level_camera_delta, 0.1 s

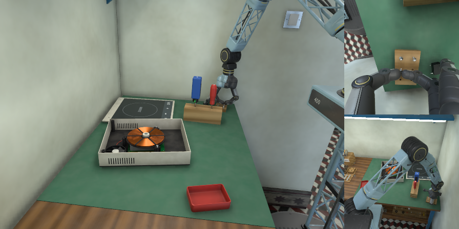R 322 526 1278, 0 100 0, -95 1 31, 1, tips 0 -14 159, 30 105 172, 0 10 161, -30 95 176. Base. Camera 557, 2 43 90, 100 -4 0

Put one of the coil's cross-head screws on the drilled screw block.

R500500500500500500503t500498500i500501500m500502500r500500500 B500500500
